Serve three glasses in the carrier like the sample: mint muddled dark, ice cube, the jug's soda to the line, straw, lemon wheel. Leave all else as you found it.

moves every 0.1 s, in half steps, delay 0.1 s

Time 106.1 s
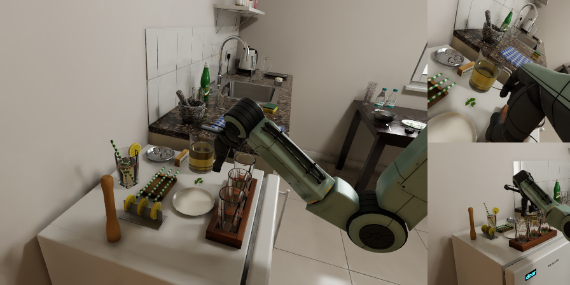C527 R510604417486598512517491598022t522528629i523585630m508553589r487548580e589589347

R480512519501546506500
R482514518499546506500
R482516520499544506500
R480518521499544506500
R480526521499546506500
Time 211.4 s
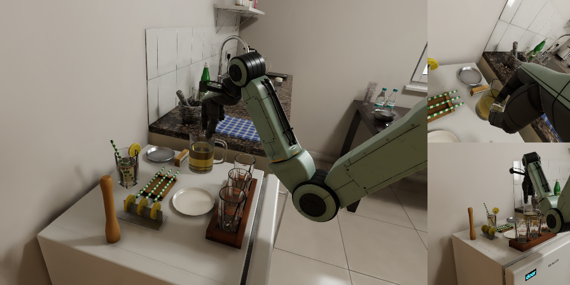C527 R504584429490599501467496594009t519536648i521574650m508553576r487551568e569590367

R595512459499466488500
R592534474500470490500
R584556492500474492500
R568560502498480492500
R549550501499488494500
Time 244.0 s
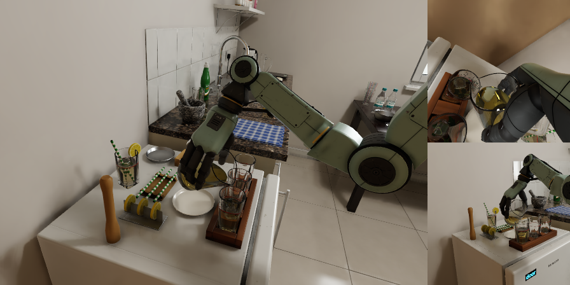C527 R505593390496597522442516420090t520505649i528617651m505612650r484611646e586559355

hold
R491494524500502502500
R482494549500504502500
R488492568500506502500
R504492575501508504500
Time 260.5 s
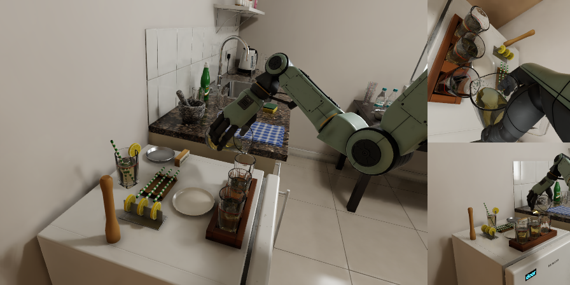C527 R523591437484589542426517435090t520505649i528617651m506612650r484611646e592557367

R507490492515500511500
hold
R500496498505500503500
R500494498
R502494498503500503500
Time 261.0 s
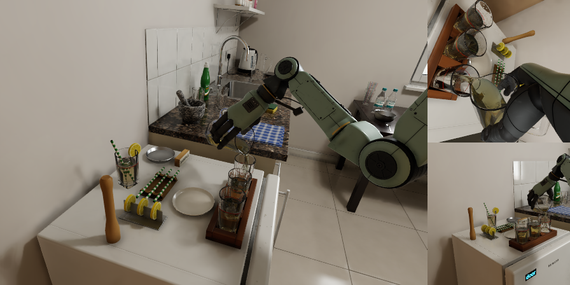C527 R523590437478584550424518437090t521505649i528617651m506612650r484611646e597560360

R503494497503500503500
R503494497
R502494498504500501500
R502496498505500503500
R501496496
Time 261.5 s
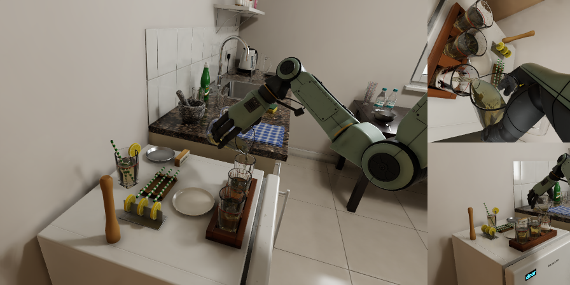C527 R523589437477582552424518437090t521505649i528617651m506612650r484611646e598560359

R502494498503500503500
R502494498
R502494498503500503500
R502494498505500503500
hold
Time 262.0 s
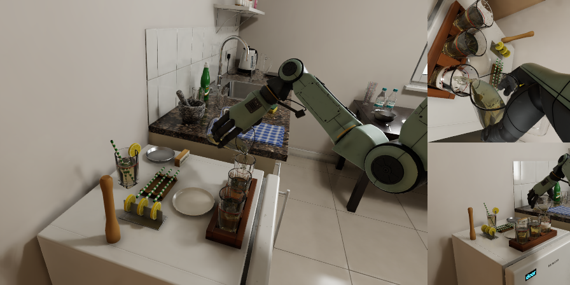C527 R523588436475581553424517438090t521505649i528617651m506612650r484611646e599561357

R503496497503500503500
R503494497505500503500
hold
R501494496503500503500
R501496496503500503500
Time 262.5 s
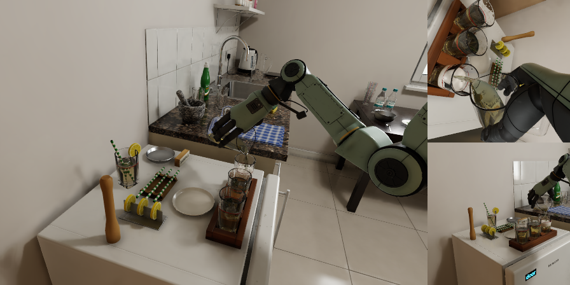C527 R524588436473579555424518438090t521505649i528617651m506612650r484611646e600561356

R502496498505500503500
R500496500502500502500
R497502503490500492500t499537496
R494508510478500482500
R492508510478500484500
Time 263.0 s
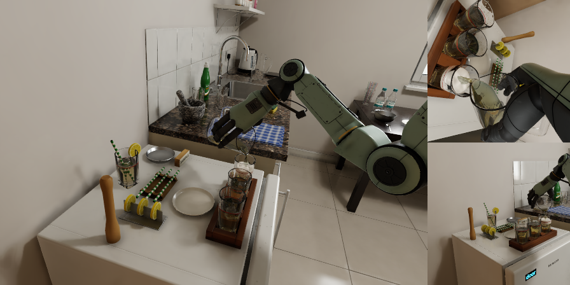C527 R524589436476582552424518437090t520505649i528617651m505612650r484611646e599561356

R493506508485500489500
hold
hold
hold
hold
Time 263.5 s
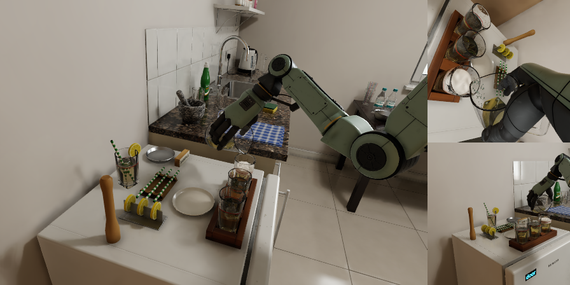C527 R523591437482588544426517436090t520505649i528617651m505612650r484611646e594558365

hold
hold
hold
R500498498
hold
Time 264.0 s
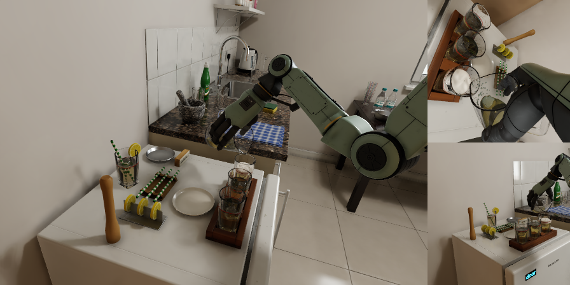C527 R523591437482588544425517436090t520505649i528617651m505612650r484611646e594558364

Rt501537496
R500496500
hold
hold
hold
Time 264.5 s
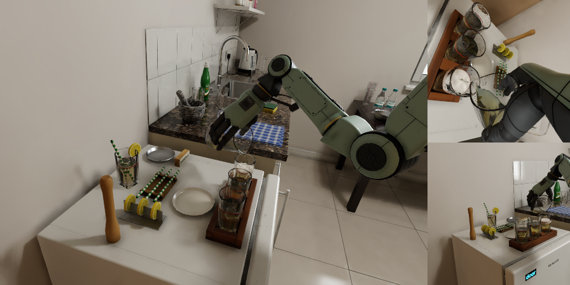C527 R522591438482588544425517436090t520505649i528617651m505612650r484611646e594558365

hold
hold
hold
hold
hold
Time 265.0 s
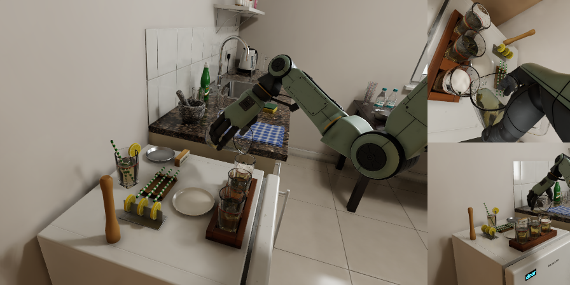C527 R522591438482588544425517436090t520505649i528617651m505612650r484611646e594558365

hold
hold
hold
hold
hold
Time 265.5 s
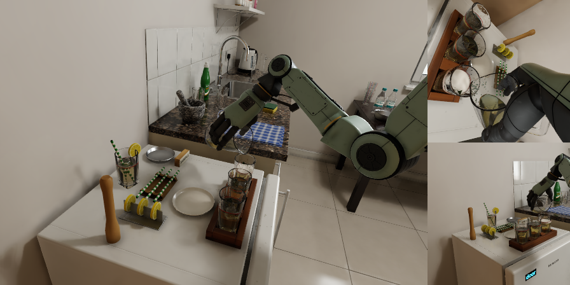C527 R522591438482588544425517436090t520505649i528617651m505612650r484611646e594558365

hold
hold
Rt502537496
hold
hold
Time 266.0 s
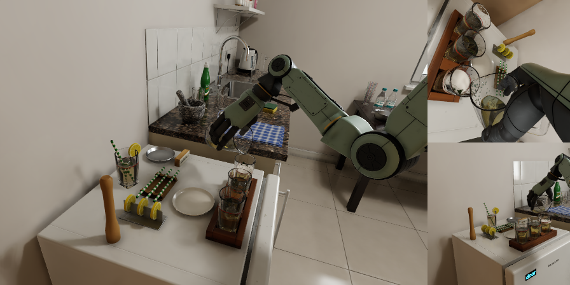C527 R522591438482588544425517436090t520505649i528617651m505612650r484611646e594558365

hold
hold
hold
hold
hold
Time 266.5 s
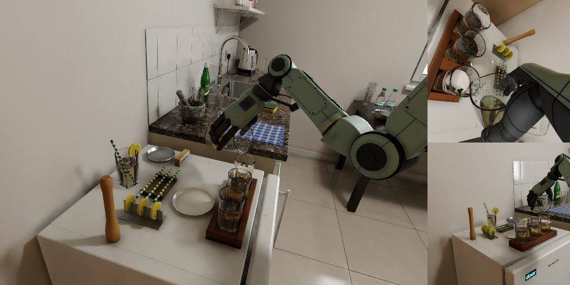C527 R522591437482588544425517436090t520505649i528617651m505612650r484611646e594558365

hold
hold
hold
hold
hold
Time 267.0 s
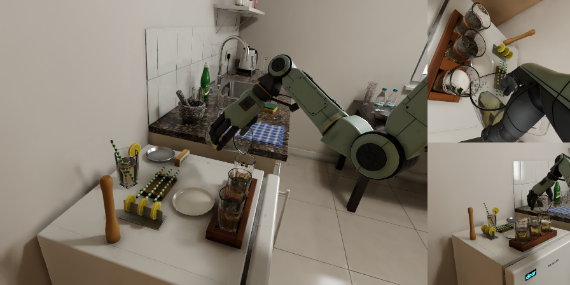C527 R522591437482588544425517436090t520505649i528617651m505612650r484611646e594558365

hold
hold
hold
hold
hold
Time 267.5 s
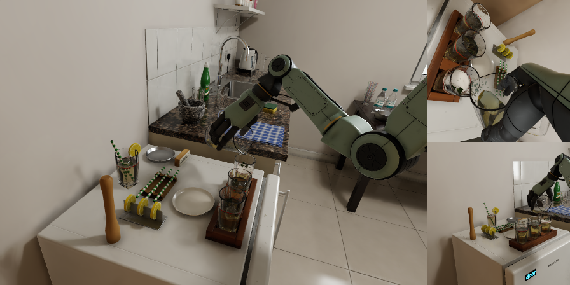C527 R522591437482588544425517436090t520505649i528617651m505612650r484611646e594558365

hold
hold
hold
hold
hold
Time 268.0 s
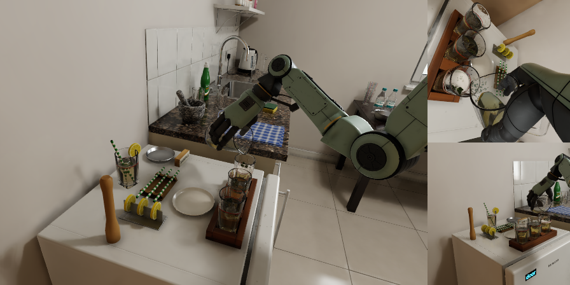C527 R522591437482588544425517436090t520505649i528617651m505612650r484611646e594558365

hold
hold
hold
hold
hold
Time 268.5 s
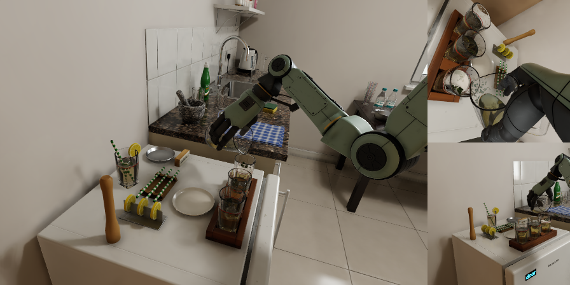C527 R522591437482588544425517436090t520505649i528617651m505612650r484611646e594558365

hold
hold
hold
hold
hold
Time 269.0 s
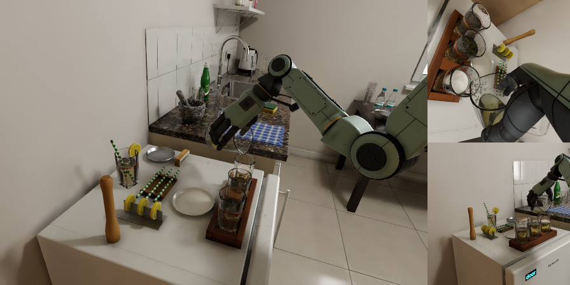C527 R522591437482588544425517436090t520505649i528617651m505612650r484611646e594558365

hold
hold
hold
hold
hold
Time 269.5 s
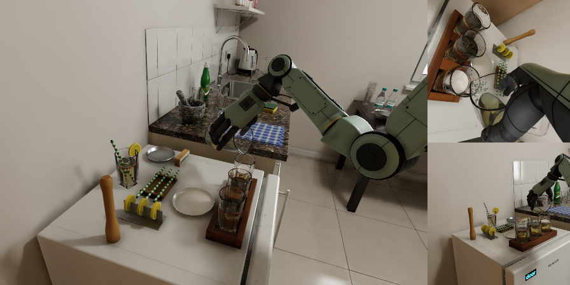C527 R522591437482588544425517436090t520505649i528617651m505612650r484611646e594558365

hold
hold
hold
hold
hold
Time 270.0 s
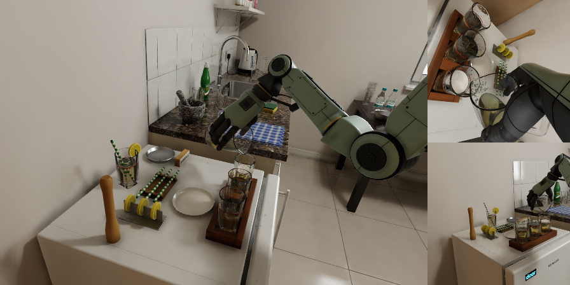C527 R522591437482588544425517436090t520505649i528617651m505612650r484611646e594558365

R493496504493516497500
R485496507485532495500
R483498508483536496500t500537496i500491502
R483500508483538496500
R483498508483538496500
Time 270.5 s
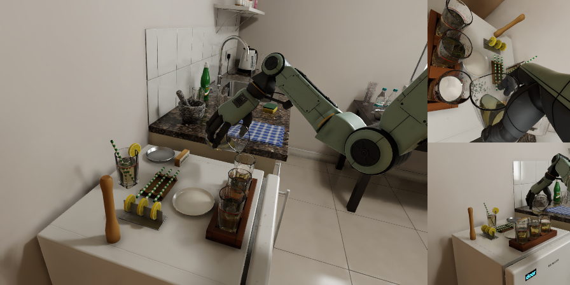C527 R520592439495593536413514452091t520505649i528618651m505612650r484611646e591557367

R484498510485538495500
R484498510483538498500
R484498510484538500500
R486498509484538500500
R486498509482536500500
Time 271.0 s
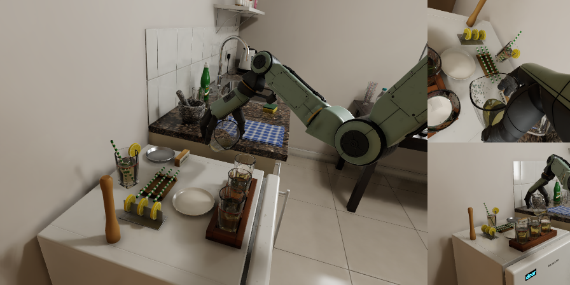C527 R516593441510598518402513485091t520505649i528618651m505612650r484611646e587555371

R486498511482536502500
R488500513484538503500
R488498513485538505500
R488500511483538508500
R488500511483538508500
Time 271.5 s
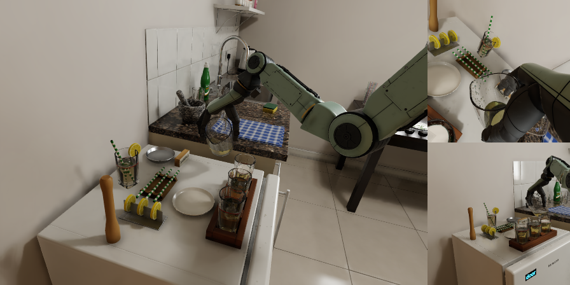C527 R512593443510599496402510519091t519505649i528618651m505612650r484611646e584552375

R488500511485538507500
R488498511486538509500
R490500510486538511500
R492500510488536513500
R492500510488538513500
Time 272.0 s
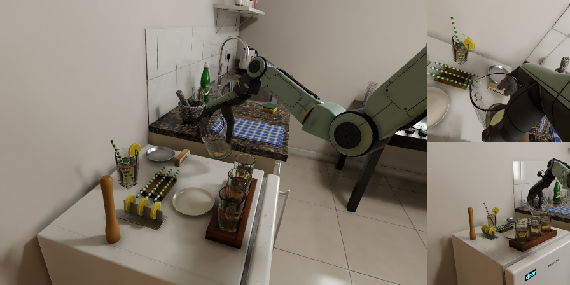C527 R508594446496597478415508552091t519505649i528618651m505612650r484611646e585552376

R492500508488538513500
R492500508489538515500
R492502510491538516500
R492502510493538516500t503537496i500490502
R492500508493538516500
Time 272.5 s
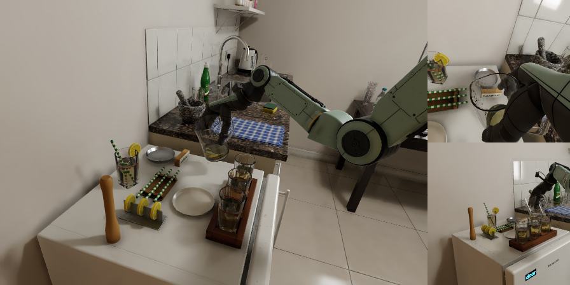C527 R505596448473592472438505578091t518505649i528618651m505612650r484611646e588555372

R491500506494538518500
R491502506496538519500
R493504506498538519500
R491502504498536519500
R491502504498536519500
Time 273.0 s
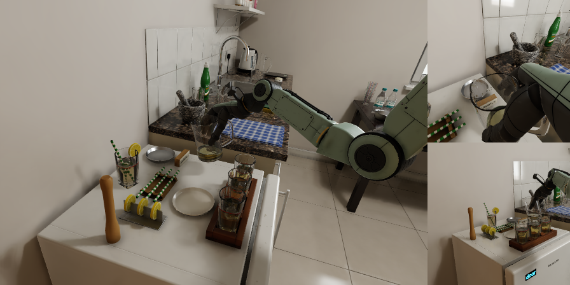C527 R501597451448584482470502595091t519505649i527617651m505612650r484611646e592558364

R491502504500538518500
R491502504500538518500t504537496i500490502
R493502504500536516500
R493502504499530515500
R496500501500518508500
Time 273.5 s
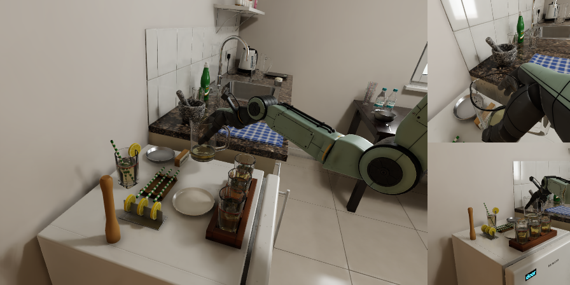C527 R498597453432573502504501600090t519505649i527617651m505612650r484611646e594560356

hold
hold
hold
hold
hold
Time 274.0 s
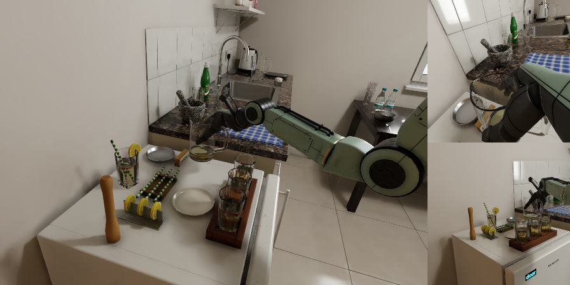C527 R497598453430572506509501600090t519505649i527617651m504612650r484611646e594561355

R502494498
hold
hold
hold
R502502500
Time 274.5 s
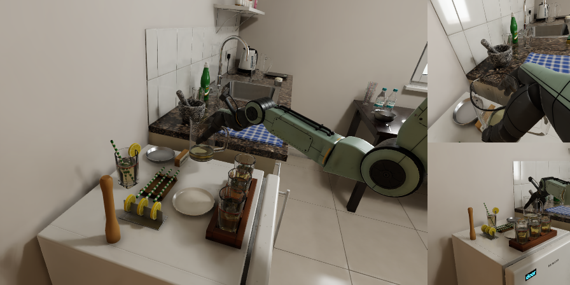C527 R497597453430572506509501600090t519505649i527617651m504612650r484611646e594561355

R502516500e500516502
R502530500e500534502
R502538500e500542500
R500532500e498540502
R500520500e498528502
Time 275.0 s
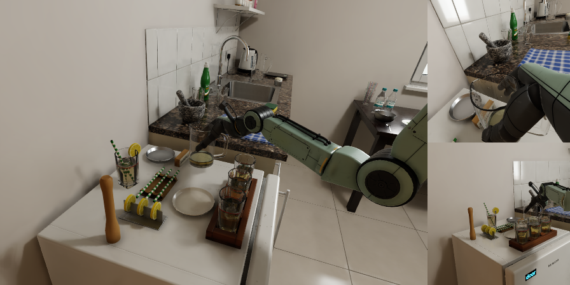C527 R497605453430572506509501600090t519505649i527617651m504612650r484611646e594567355

hold
hold
R503498497500500498500
hold
hold
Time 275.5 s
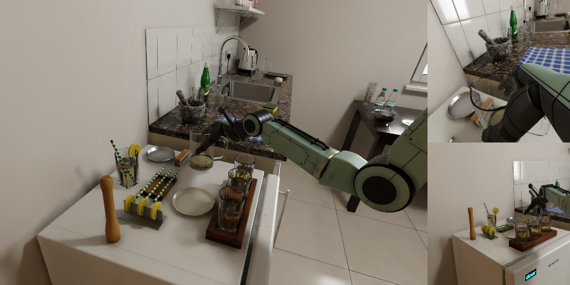C527 R497607453431572505509501600090t519505649i527617651m504612650r484611646e594570355

R500504502
R500512502498500502500t505537496i500491502
R500512500
R500508500
R502506500
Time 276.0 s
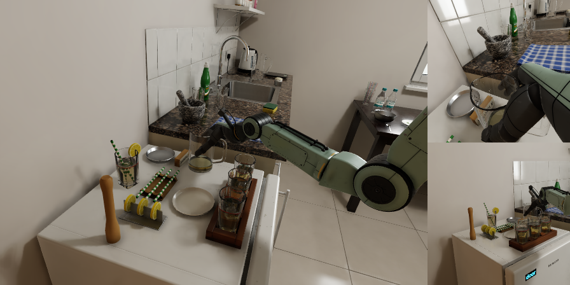C527 R497610454430571505509502600091t520505649i527618651m504612650r484611646e594570355

R502504500
hold
hold
R500504500t501519500i500495501m500493500
Rt499500500i500499500m500500501
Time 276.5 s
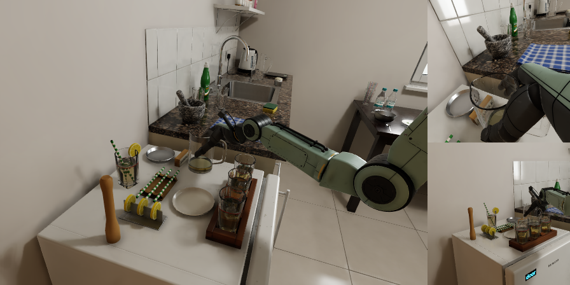C527 R497611454430571505509502600091t521505649i527618651m504612650r484611646e594570355

Rt499500500i500501500m500501500r500501500
Rt499500500i500502500m500501500
R500502500t500501500i500502500m500501500r500502500
Rt500501500m500502500r500502500
Rt500497500i500501500m500505500r500505500
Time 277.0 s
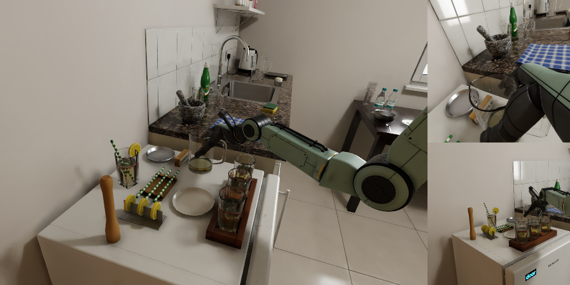C527 R497611454430571505509502600098t521501649i527622650m504613650r484612646e594570355

Rt500490500i500502500m500508500r500508500
Rt499487499i500502499m501510500r500510500
Ri500503499m501506500
Rt499497499
Ri500501500
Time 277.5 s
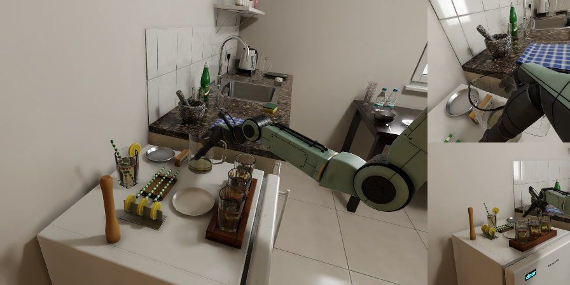C527 R497611454430571505509502600115t520488648i527625649m505624650r484623646e594570355

hold
hold
hold
hold
hold
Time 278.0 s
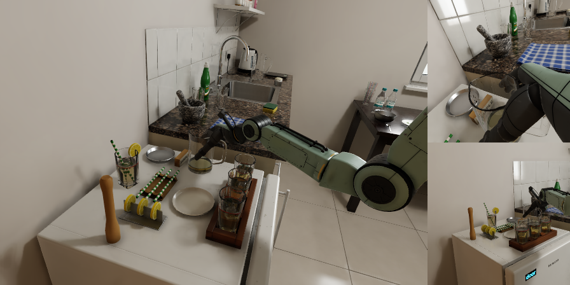C527 R497611454430571505509502600115t519489648i527626649m505624650r484624646e594570355

hold
R508492498
R520476498
R532462497
R540454497500498500500
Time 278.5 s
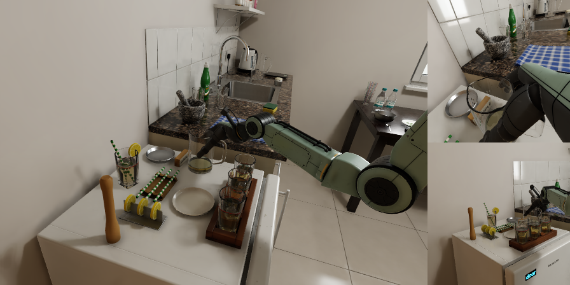C527 R500608453430571505509502600115t519489648i527625649m505624650r484624646e595570354

R547448498
R551440497
R554438494i500499500
R551438491502496498500
R540456479505484493500i500499500
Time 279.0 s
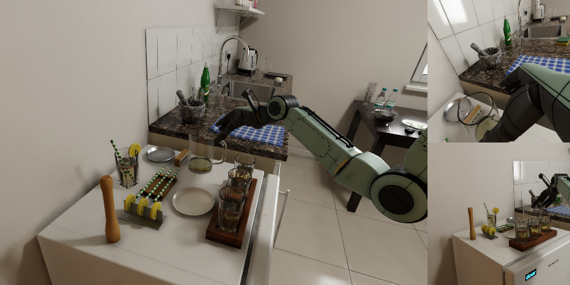C527 R514592452430571505508502600115t519489648i527624649m505624650r484624646e601572350

R524482462510470488500
R511500448511460483500
R506504445512456481500
R506502445512456481500
R508504445512456481500
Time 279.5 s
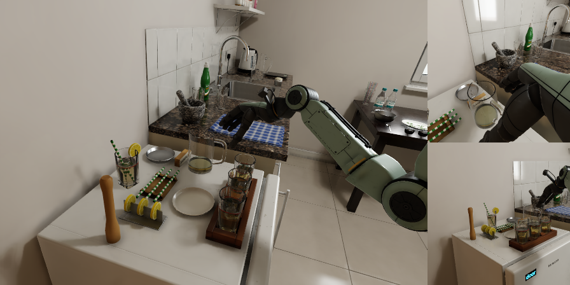C527 R520589439442581491476493597115t519489648i527624649m505624650r484624646e605572345

R508504443513456483500
R508504443511456483500
R508504445510456481500
R508504445512456481500
R506504443512456481500
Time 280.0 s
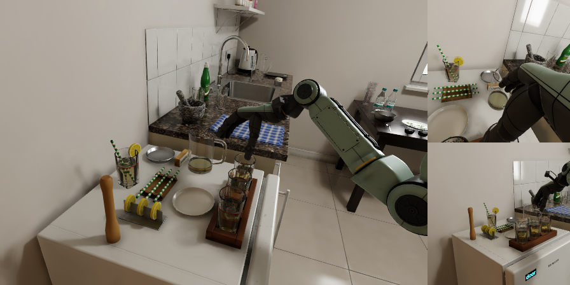C527 R523590423463591482437489577115t519489648i527624649m505624650r484624646e607573343

R506504441510456481500
R505504439510456481500
R508504441512456481500
R506504443512460481500
R505506450509464484500
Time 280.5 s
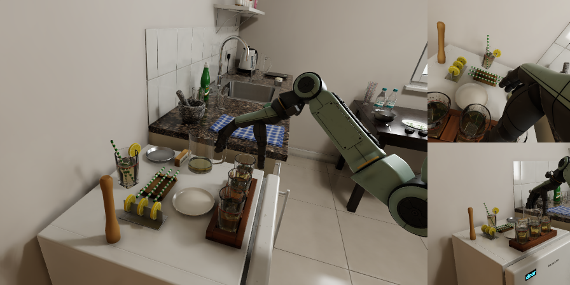C527 R526591407487598484410495544115t519489648i527624649m505624650r484624646e607573342

R504504464506474489500
R503502485501488496500
R502500498500496498500
hold
R498500500
